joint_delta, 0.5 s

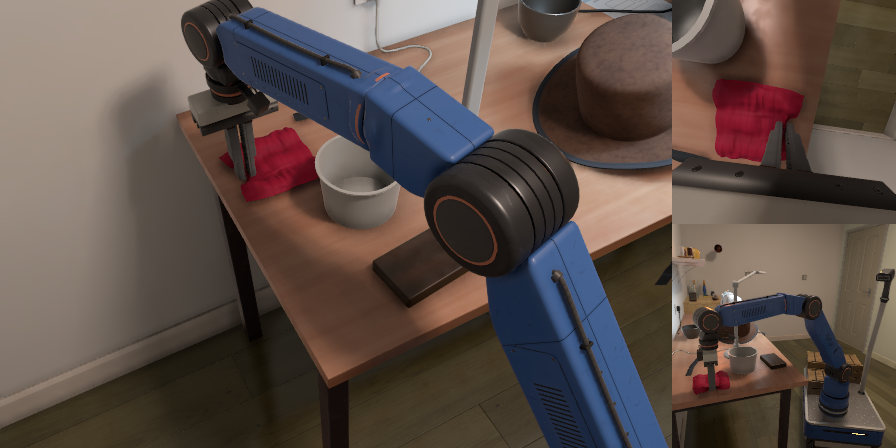R joints 48 33 65 0 82 15, 833 -695 756, -1 0 -100, 89 46 0, 8. Camera 672 137 1559, 1 -66 -75, -100 1 -2

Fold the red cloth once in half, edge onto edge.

R501498489504511499527
